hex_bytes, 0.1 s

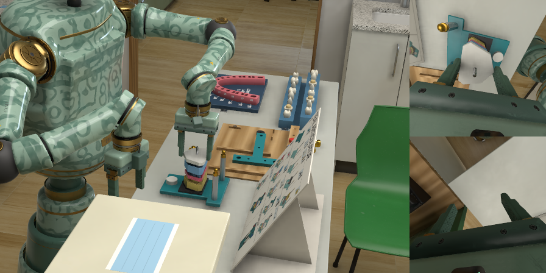R -145 824 1381, 0 100 -1, 51 0 86, 90. L 12 855 1653, -1 100 0, -98 -1 22, 66. Base. Camera 974, 2 44 90, 100 -4 0

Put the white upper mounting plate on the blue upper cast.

8008008008008008002E17FE80180F80780C8117EA800800800
